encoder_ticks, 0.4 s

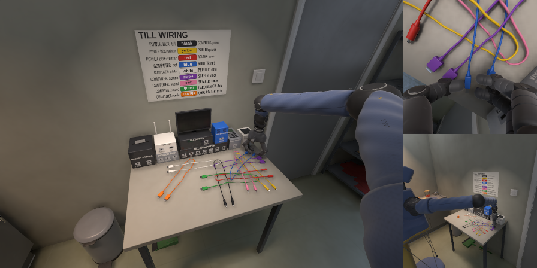R joints 101 53 -121 75 -70 10 80, 840 -607 817, 1 -2 -100, 85 53 0, 19, tips 0 -21 159, 15 20 160, -15 20 160. Torso joints 662. Base. Head -17 32. Camera 143 -34 1499, 81 -24 -54, -29 -96 0
3195,2652,668,2898,1255,2165,2960,19,0,-21,159,15,20,160,-15,20,160,662,0,0,2048,1855,2414

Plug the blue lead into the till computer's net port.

3190,2645,672,2889,1255,2167,2968,20,0,-21,159,15,21,160,-15,21,160,662,0,0,2048,1855,2414
